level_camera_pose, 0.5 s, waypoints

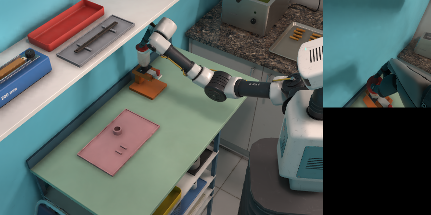R -106 1075 1480, -55 83 9, 18 1 98, 8, tips 16 29 125, 16 59 126, 6 45 63, -10 43 56, -22 41 51. Base. Camera 2244, -2 71 71, 100 2 0
R473769620445583509518501598008t500500500i500500500m500500500r500500500l500500500 B500500500

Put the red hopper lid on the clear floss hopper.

R474770621443582509518501598000t501515496i502487495r500499500l501500500
